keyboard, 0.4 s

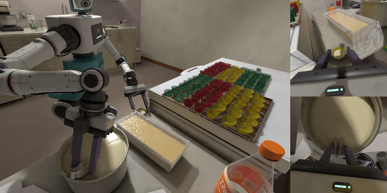R -164 403 257, -16 92 -35, 95 4 -31, 46. L 4 500 654, 33 55 -77, -92 0 -39, 68. Camera 522, 2 52 85, 100 -5 0

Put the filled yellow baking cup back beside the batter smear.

R> d2 r13 w6 i2 e1 l1 L> a3 r8 w8
